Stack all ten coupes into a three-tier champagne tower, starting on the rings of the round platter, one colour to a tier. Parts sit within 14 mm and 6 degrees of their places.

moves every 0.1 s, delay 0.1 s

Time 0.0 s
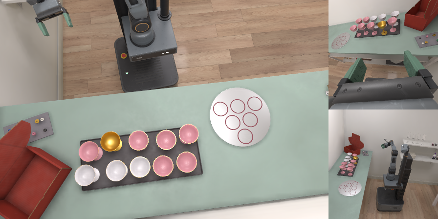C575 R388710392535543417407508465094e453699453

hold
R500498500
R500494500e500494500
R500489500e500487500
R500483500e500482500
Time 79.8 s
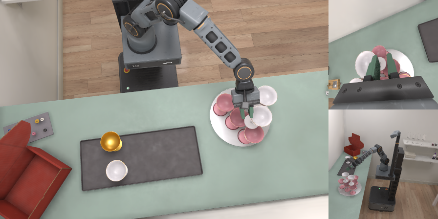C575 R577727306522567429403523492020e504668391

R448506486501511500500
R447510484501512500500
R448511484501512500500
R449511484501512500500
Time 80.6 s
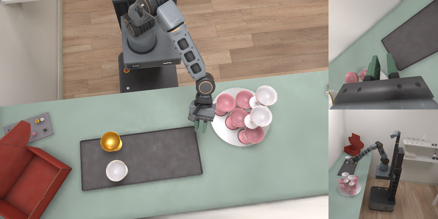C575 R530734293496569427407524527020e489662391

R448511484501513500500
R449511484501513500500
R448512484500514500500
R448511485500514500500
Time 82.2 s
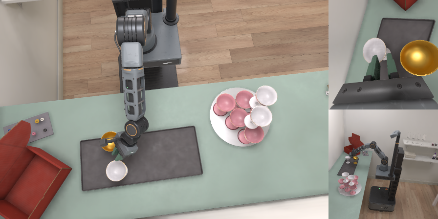C575 R446753269452571449448523582020e469673367

hold
hold
hold
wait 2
R497505497501499500500
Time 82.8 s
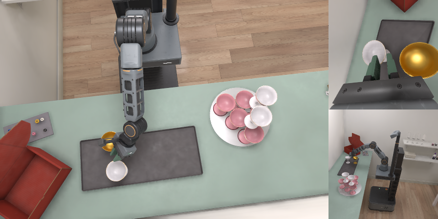C575 R445753268451571449449523582020e468674366

R494510493
R489516489501499501500
R487519487
R487518488500500500500
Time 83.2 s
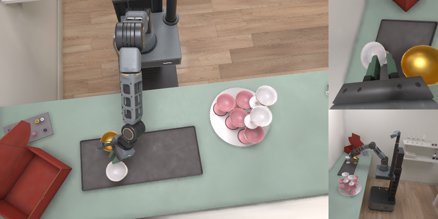C575 R442757265451571450447522582020e467677363

R490514490500501500480
R493510494
R496506496
hold
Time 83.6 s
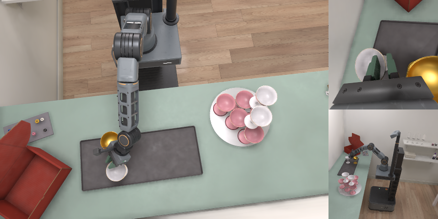C575 R438764261451572450448521583020e465683358

hold
R500500500
hold
hold
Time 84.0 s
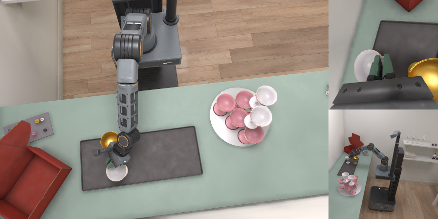C575 R437764261451571450448522583009e465684357

hold
R500496500
R501490501
R505480502
R511473505499499500500
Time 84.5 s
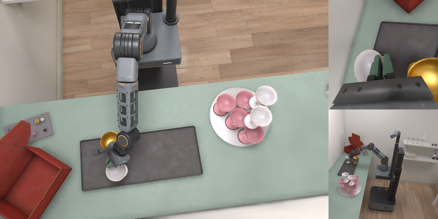C575 R438761261451572450448521583009e465683358

R522471511499496500500
R533473516500494500500
R542476519500493500500
R545481521500492499500
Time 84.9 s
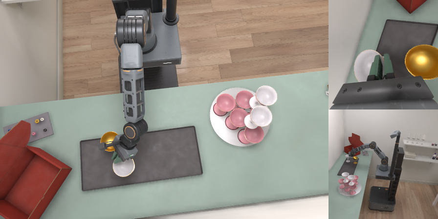C575 R449749266454571447442522579009e468674366

R547485522500491499500
R548488522500490500500
R548490522500490500500
R548490522500490500500
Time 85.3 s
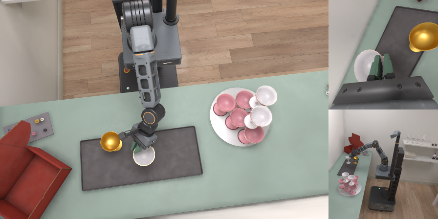C575 R470743276462571441432522570009e475666377

R549490522500490500500
R549491522500489499500
R548491522500489499500
R548491522500489500500
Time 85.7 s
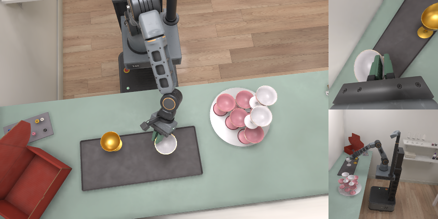C575 R491738285472571435422523558009e479662386

R549491522500488500500
R549491522500488500500
R549490523500488499500
R549491523500488499500
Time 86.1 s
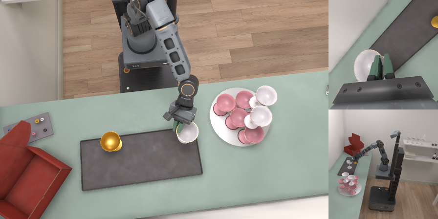C575 R513734295484571431413522543009e483659393

R549491523500488500500
R549490522500488500500
R549490522500488499500
R549490523500488499500
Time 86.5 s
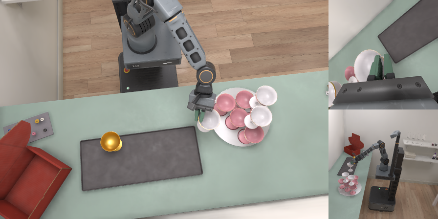C575 R535730305497571430406522527009e486658398

R548491523500488500500
R548491523500488500500
R547492522500489499500
R545495521500490499500
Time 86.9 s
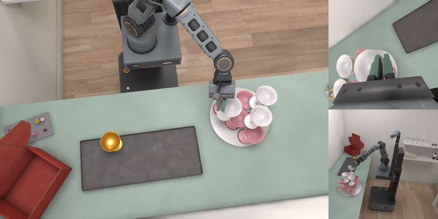C575 R556726315509571430403522509009e490659400

R538500518500491500500
R529506514500493500500
R517509508500496499500
R507509503
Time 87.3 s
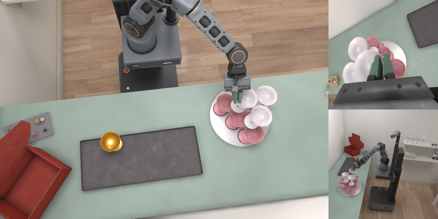C575 R572727323518571432403522498009e496661400

R502505501
hold
hold
hold
R499504501500499500500
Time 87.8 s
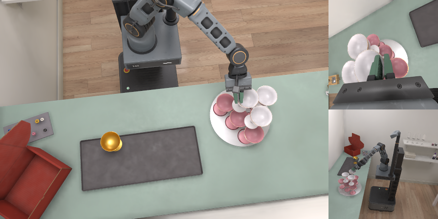C575 R573729323518571432403523497009e498662400

R499509502
R499512501
R499512501501499500500
R499510501
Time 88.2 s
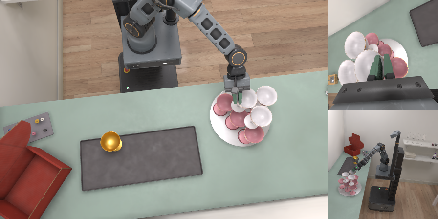C575 R572733324519571432403523497009e498662399

R500506500500500500511
hold
R500500500
hold
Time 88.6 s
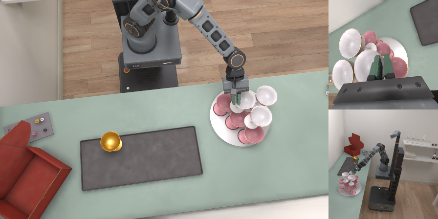C575 R572736324519571432403522496013e499663399

hold
hold
R499494503
R497487505
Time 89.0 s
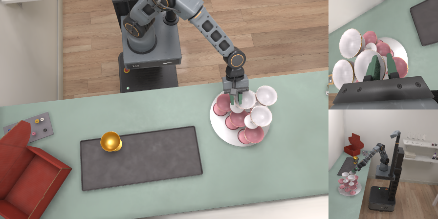C575 R572735324519571433403522496020e499663399

R491482507
R484481506500502500500
R470486501500505500500
R458493496500508500500
